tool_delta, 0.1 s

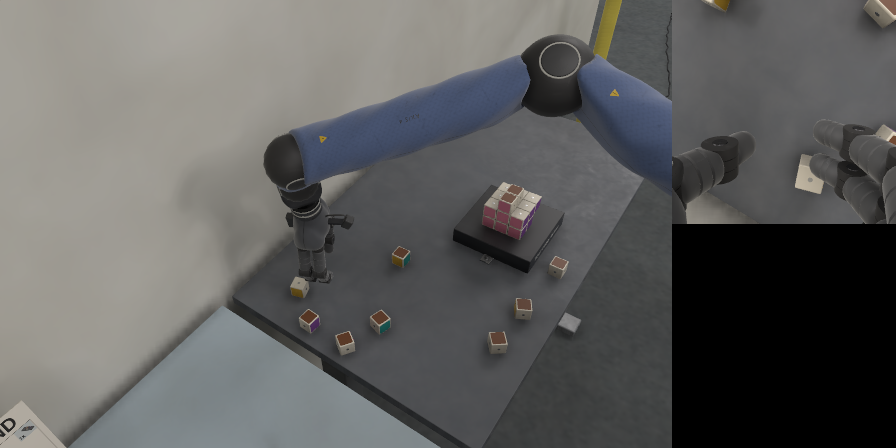R -98 918 838, 9 98 16, -24 18 -95, 45, tips 0 -35 176, 15 33 178, -15 33 178. Base. Camera 1013, -6 70 72, 100 8 0

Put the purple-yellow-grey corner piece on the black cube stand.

R455521508503498511499t500500500i500500500m500500500 B500500500
